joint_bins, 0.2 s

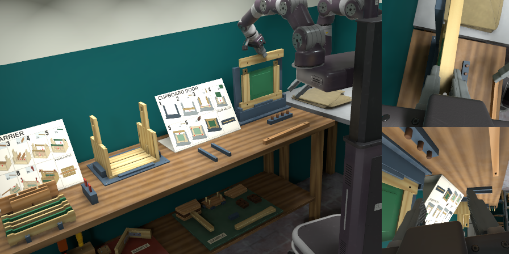R joints -12 63 13 109 121 50 -23, 408 39 186, 18 72 -67, -98 5 -21, 66. L joints 4 41 35 44 -142 -58 81, 615 110 364, 15 -52 -84, -96 -27 -1, 20. Torso joints 871. Base. Camera -1279 1090 832, 89 -25 -38, -30 -95 -9

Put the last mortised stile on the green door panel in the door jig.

128 128 128 128 128 128 128 178 129 138 124 122 127 126 127 1 128 128 128 128
